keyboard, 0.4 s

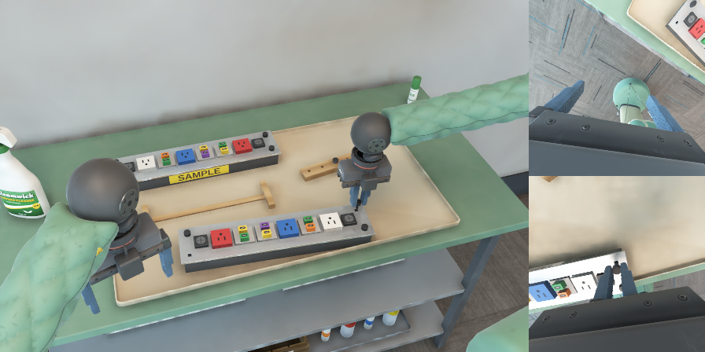R 233 918 853, 0 100 0, 98 0 20, 14. L -199 691 459, 0 100 0, 83 0 55, 110. Camera 1004, 1 70 71, 100 -1 0

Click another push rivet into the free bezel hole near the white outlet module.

R> f8 x14
